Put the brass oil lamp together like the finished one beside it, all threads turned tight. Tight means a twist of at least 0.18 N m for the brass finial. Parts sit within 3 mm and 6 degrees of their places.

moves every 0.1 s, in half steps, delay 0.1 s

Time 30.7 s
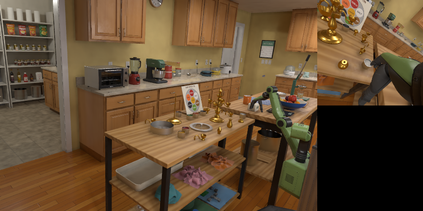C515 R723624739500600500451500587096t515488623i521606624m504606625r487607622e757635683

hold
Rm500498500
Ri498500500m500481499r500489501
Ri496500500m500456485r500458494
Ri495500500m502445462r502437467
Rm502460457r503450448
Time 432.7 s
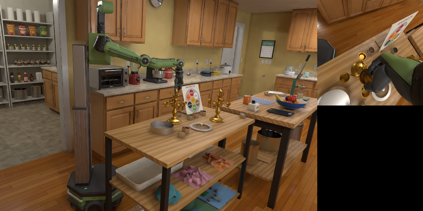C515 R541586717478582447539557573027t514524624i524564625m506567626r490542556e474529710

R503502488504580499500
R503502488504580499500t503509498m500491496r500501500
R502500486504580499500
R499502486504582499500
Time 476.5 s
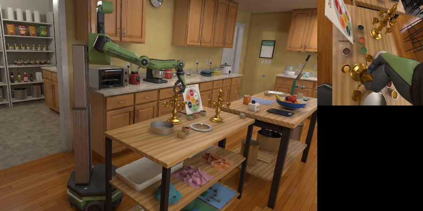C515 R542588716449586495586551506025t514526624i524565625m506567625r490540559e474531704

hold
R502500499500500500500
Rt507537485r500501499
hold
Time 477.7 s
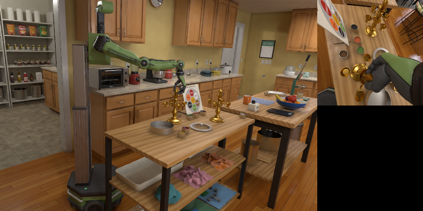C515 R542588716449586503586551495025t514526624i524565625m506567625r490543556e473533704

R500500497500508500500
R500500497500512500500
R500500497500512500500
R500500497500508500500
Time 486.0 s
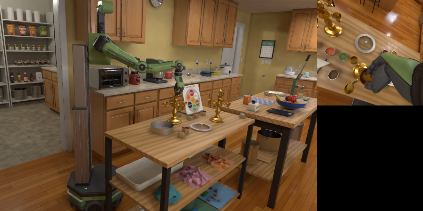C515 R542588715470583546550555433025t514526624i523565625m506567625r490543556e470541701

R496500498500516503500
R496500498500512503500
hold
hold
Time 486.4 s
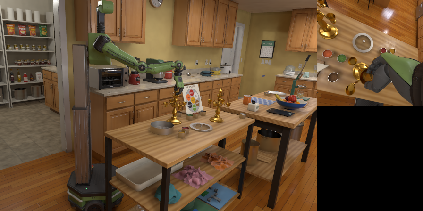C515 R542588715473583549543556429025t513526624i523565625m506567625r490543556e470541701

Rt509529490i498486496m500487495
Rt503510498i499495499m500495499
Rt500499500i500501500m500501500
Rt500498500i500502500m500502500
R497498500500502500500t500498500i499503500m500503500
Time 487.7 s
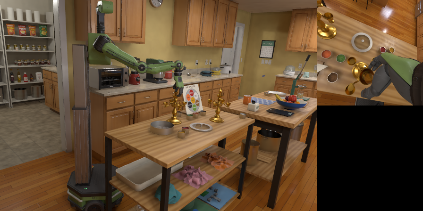C515 R541588714473583549542556429070t515504624i524589625m506589625r490540565e470541701

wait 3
R500498500
R500484500500498500500
R500468500501496502500
R500450500
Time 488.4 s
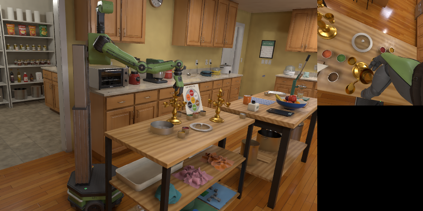C515 R541585714473583549543556429070t515504624i524589625m506589625r490540566e470540701

R500438500
R500428500
R500432500
R500456500
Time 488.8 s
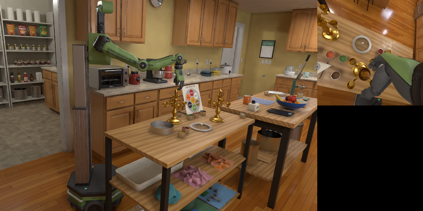C515 R541571714472583549543556429070t515504624i524589625m506589625r490540566e472536701

hold
hold
hold
hold
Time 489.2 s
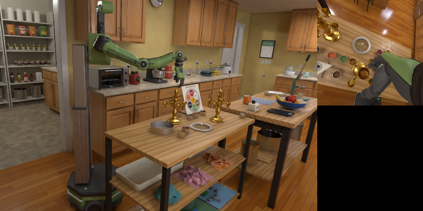C515 R541569714472583549543556429070t515504624i524589625m506589625r490540566e473535701

hold
hold
hold
hold
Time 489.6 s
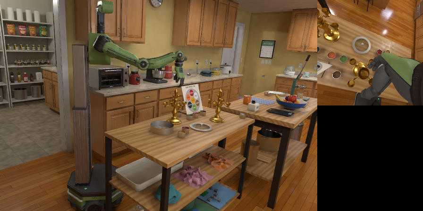C515 R541569714472582549543557429070t515504624i524589625m506589625r490540566e473535701

hold
hold
hold
hold
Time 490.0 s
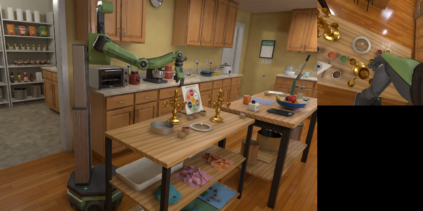C515 R541569714472582549543557429070t515504624i524589625m506589625r490540566e473535701

done
